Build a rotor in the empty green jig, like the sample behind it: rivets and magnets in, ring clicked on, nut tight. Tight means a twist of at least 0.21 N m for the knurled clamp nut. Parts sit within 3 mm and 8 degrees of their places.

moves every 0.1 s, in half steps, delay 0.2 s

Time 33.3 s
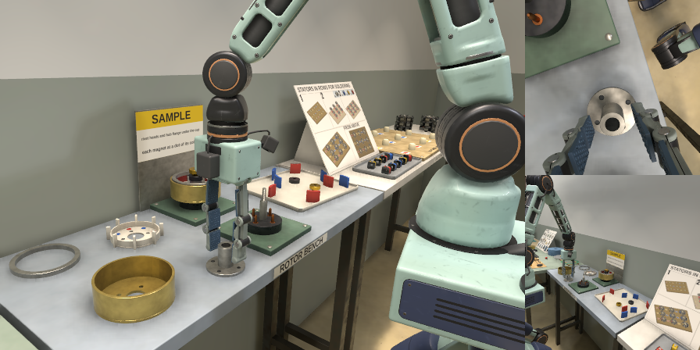C517 R488578404500600500575500434050e546442397

hold
hold
hold
hold
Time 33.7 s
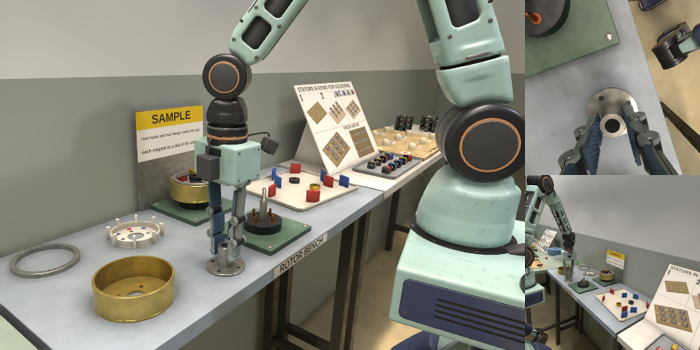C517 R488578404500600500575500434027e545442397

R501484502
R503462505500502500500
R509434521500508500500
R517414541500512500500
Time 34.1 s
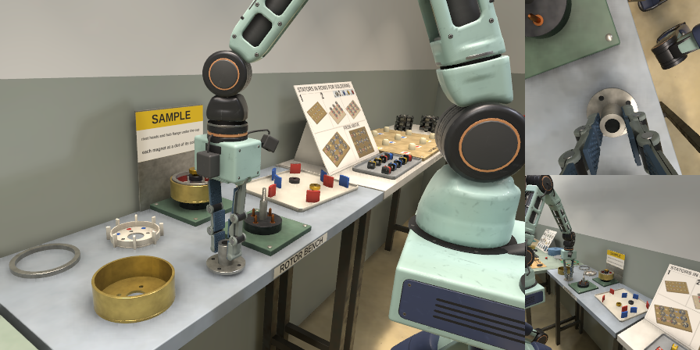C517 R488576404500600500575500434027e546442397

R529410570500518500500
R537422590500522500500
R543436606500522500500
R542450609501520497500
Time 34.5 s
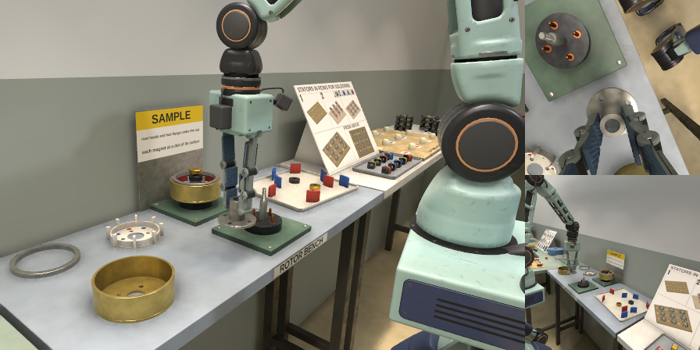C517 R494558415499600500567500426027e560437395

R538470595501514497500
R529488574502510499500
R518508543
R506520517
